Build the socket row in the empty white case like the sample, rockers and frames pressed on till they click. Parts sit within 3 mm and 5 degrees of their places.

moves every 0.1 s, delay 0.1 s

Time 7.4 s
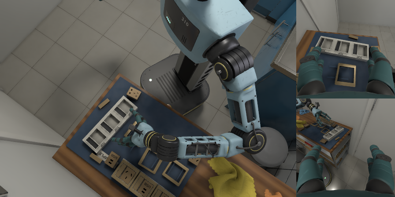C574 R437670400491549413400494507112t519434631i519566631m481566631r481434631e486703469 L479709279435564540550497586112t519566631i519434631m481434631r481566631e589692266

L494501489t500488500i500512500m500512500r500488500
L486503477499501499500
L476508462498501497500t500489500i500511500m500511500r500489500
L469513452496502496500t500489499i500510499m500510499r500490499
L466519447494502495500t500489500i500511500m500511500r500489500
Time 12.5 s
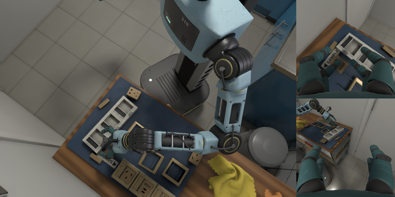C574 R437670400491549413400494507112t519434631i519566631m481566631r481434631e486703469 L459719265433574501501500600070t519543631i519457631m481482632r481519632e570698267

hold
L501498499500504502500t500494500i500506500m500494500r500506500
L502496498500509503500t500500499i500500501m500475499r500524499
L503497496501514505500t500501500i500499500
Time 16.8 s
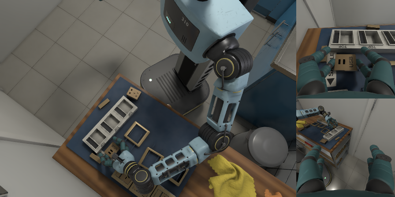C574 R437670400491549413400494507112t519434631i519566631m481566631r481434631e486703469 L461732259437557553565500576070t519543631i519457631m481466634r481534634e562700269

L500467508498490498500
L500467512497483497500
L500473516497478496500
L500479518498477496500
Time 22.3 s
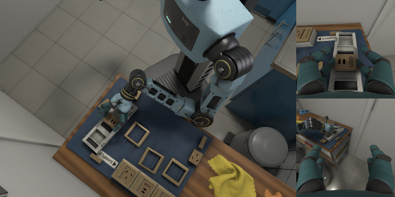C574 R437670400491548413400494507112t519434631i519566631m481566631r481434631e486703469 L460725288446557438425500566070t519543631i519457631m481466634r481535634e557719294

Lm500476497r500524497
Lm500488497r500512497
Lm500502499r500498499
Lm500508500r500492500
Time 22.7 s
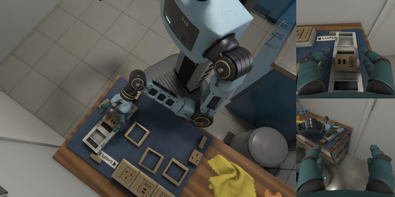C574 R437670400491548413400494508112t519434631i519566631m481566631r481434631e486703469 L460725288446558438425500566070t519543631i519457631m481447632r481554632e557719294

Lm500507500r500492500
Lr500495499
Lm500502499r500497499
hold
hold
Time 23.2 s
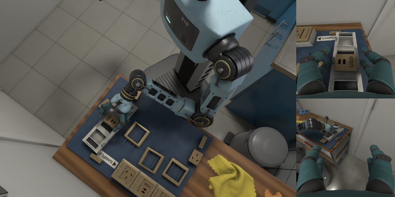C574 R437670400491548413400494507112t519434631i519566631m481566631r481434631e486703469 L460725288446558438425500566070t519543631i519457631m481454631r481546631e557719294

hold
L501488500t500494500i500506500m500506500r500494500
L501478500t500488500i500512500m500512500r500488500e490497497
L501478500t500488500i500512500m500512500r500488500
L502487500t500488500i500512500m500512500r500488500
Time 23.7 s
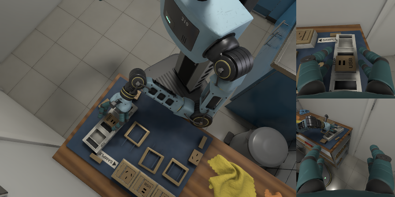C574 R437670400491548413400494507112t519434631i519566631m481566631r481434631e486703469 L460720288446558439425500566052t519533631i519465631m481463631r481537631e555718294

Lt500488500i500512500m500512500r500488500
L502498501t500492500i500512500m500512500r500488500
Lt500494500i500505500m500511500r500489500
L502500501t500497500i500505500m500505500r500495500
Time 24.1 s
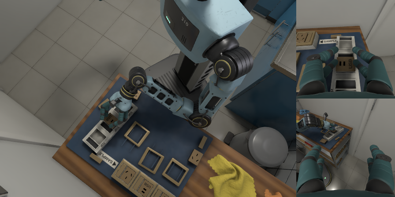C574 R437670400491548413400494507112t519434631i519566631m481566631r481434631e486703469 L461719288446558439425500566028t519522631i519478631m481476631r481524631e554718294

Li500502500
Lt500492498i500512497m500510497r500490497
L502500500t500499500i500501500m500502500r500498500
Lt500501500
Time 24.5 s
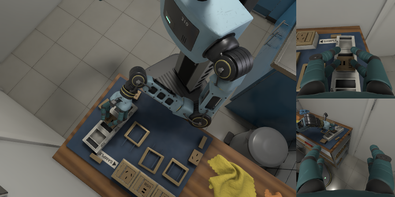C574 R437670400491548413400494507112t519434631i519566631m481566631r481434631e486703469 L461719288446558439425500566016t519517630i519484630m481482630r481517630e554718294

L502501501
L501502500500499500500
L501506500
L501511500
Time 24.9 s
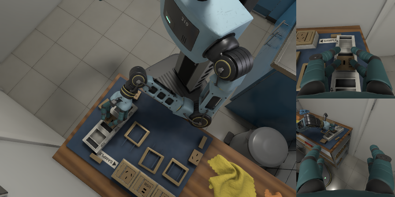C574 R437670400491548413400494507112t519434631i519566631m481566631r481434631e486703469 L461720289447558438424500565023t519520631i519480631m481480631r481520631e555718294

L501515500
L501516500
L502520500
L501522499r500501500
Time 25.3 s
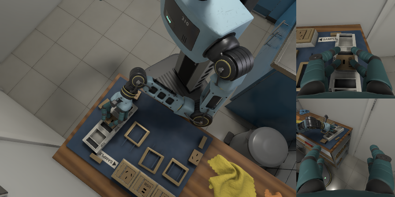C574 R438670400491548413400494507112t519434631i519566631m481566631r481434631e486703469 L461723289446557438424499565024t519520631i519480631m481480631r481519631e556719295

L501523498
L501520498
L501515499
Lr500501501
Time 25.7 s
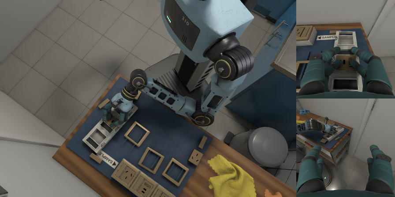C574 R438670401491548413400494507112t519434631i519566631m481566631r481434631e486703469 L461726289446556437424500565024t519520631i519480631m481481630r481520631e558719295

hold
hold
L500502497502500498500t500512500i500487500m500485501r500514501e497498496
L497491492503500497500t500519500i500481500m500475500r500525500
L488485475504498496500m500471500r500528500
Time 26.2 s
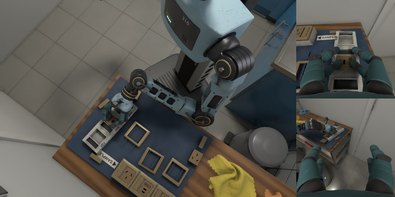C574 R438670400491548413400494508112t519434631i519566631m481566631r481434631e486703469 L461726288447558438424500565042t519530631i519472631m481473631r481527631e557719294

L479481456506496496500r500523499
L474485443507495495500m500496500r500504500e470484486
L471490437508494494500m500504500r500496500e468480484
L470496435508494494500m500506500r500493500e467478484
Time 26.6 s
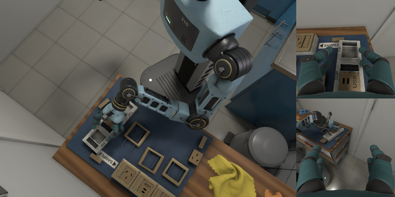C574 R437670400491548413400494508112t519434631i519566631m481566631r481434631e486703469 L453722272454565440421500561061t519539631i519462631m481456631r481544631e548715290

L470500436508494495500i500499500m500505500r500495500e467477486
L474504444507495496500
L479506454506497497500
L487508469504498498500
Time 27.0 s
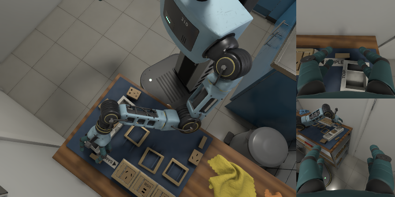C574 R437670400491549413400494508112t519434631i519566631m481566631r481434631e486703469 L443723253462573443417500556061t519539631i519461631m481461631r481540631e537707286

L494508481
hold
L500502497
L500500499500500500500
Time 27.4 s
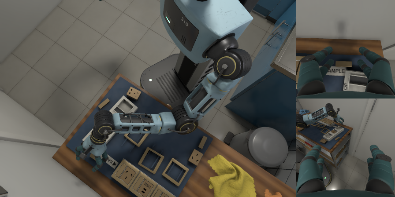C574 R437670400491548413400494508112t519434631i519566631m481566631r481434631e486703469 L441725248463574444417500556061t519539631i519461631m481461631r481539631e535706286

hold
L501500500
hold
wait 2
L501499500499504501500t500494500i500506500m500506500r500494500
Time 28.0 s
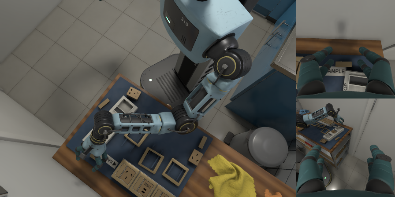C574 R437670400491548413400494507112t519434631i519566631m481566631r481434631e486703469 L441725248463574444417500556061t519539631i519461631m481461631r481539631e535706286

L502498500499509501500t500488500i500512500m500512500r500488500
L503497500498515502500t500488500i500512500m500512500r500488500
L503496500497520503500t500496500i500504500m500504500r500496500
L504498500497523503500t500493499i500511498m500511498r500489498
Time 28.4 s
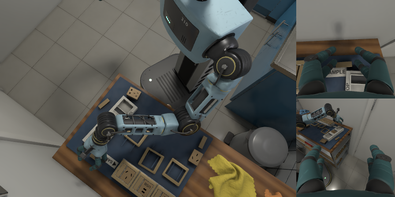C574 R437670400491548413400494507112t519434631i519566631m481566631r481434631e486703469 L441725248454572449426500567040t519528631i519471631m481471631r481529631e540707284

L504498500497524503500t500496500i500504500m500504500r500495500e527500484
L504499500498524503500t500492499i500512498m500511498r500489498
L504499500498524504500t500483495i500524492m500524492r500476492
L504499500498524504500t500501501i500499501m500499501r500501501
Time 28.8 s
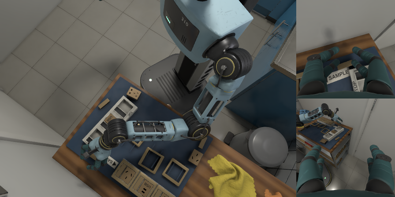C574 R437670400491548413400494507112t519434631i519566631m481566631r481434631e486703469 L442724249439569461447500585019t519518630i519484629m481483629r481517629e549707279

L504499500498524505500t500506501
L504499500499524504500
L504499499499524504500
L504499499499524504500
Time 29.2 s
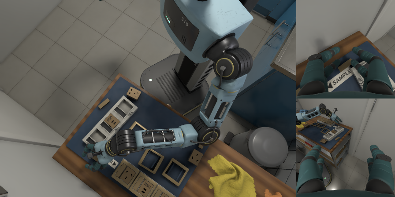C574 R437670400491548413400494507112t519434631i519566631m481566631r481434631e486703469 L443724249428566479472500596030t519524631i519477631m481477631r481523631e556705274

L504499499499524505500
L504500499500524505500
L505500499500524505500
L504500499500524504500
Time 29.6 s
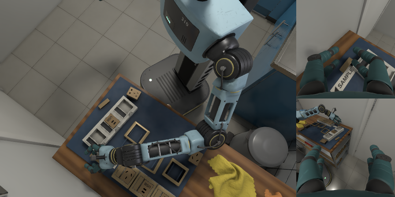C574 R437670400491548413400494507112t519434631i519566631m481566631r481434631e486703469 L443724249421562499499500600032t519524631i519477631m481476631r481524631e560702270

L504499499501524504500
L504500499501524504500
L504499499501524505500
L504500499501524505500
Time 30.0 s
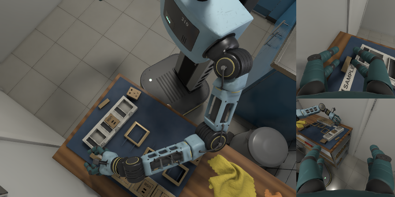C574 R437670400491549413400494508112t519434631i519566631m481566631r481434631e486703469 L445724249421558522527500596032t519524631i519477631m481476631r481524631e557700269

L504500499502524505500
L503500500502521504500
L503500500502518503500
L502501500501512502500
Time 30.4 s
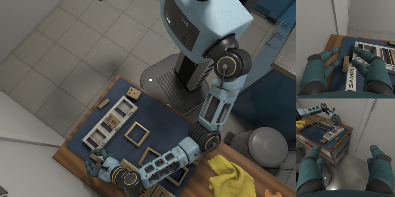C574 R437670400491549413400494508112t519434631i519566631m481566631r481434631e486703469 L446724249427553542550500587032t519524631i519477631m481476631r481524631e550697269

L502501500500508501500
hold
hold
hold
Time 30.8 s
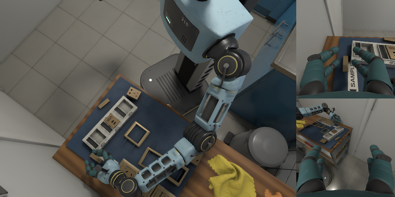C574 R437670400491549413400494507112t519434631i519566631m481566631r481434631e486703469 L446725249429552547556500583032t519524631i519477631m481476631r481524631e547695269

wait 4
L500506501
L499513502
L499519502
L500522501
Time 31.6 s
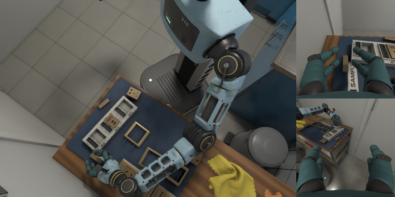C574 R437670400491549413400494508112t519434631i519566631m481566631r481434631e486703469 L446727250429552547556500583032t519524631i519477631m481476631r481524631e546696269

L501520500
L501517500
L501511501
L501507501
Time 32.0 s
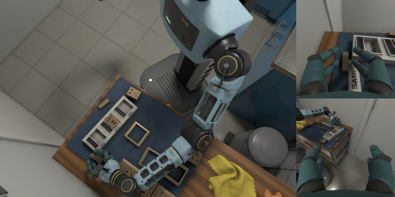C574 R437670400491549413400494508112t519434631i519566631m481566631r481434631e486703469 L445734250429552547556500583032t519524631i519477631m481476631r481524631e544697271

hold
L501501500
hold
hold
